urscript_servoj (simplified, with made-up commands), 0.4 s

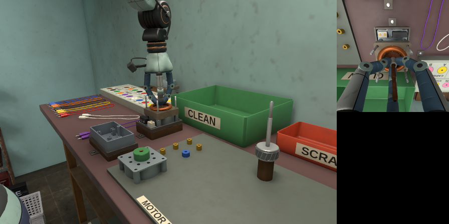R joints -20 33 93 -4 48 -36, 495 179 102, 0 -2 -100, 51 86 -1, 10, tips 0 -12 147, 13 7 146, -11 6 147. Torso joints 288. Base. Camera 93 -427 300, 55 77 -31, 80 -59 -5
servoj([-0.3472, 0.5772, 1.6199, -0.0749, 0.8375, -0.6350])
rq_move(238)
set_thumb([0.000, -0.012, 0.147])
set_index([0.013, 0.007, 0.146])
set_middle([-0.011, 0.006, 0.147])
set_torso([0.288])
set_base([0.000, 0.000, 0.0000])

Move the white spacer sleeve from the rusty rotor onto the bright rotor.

servoj([-0.3479, 0.5459, 1.6106, -0.0717, 0.8777, -0.6385])
rq_move(255)
set_thumb([0.000, -0.005, 0.144])
set_index([0.004, 0.002, 0.142])
set_middle([-0.003, 0.001, 0.142])
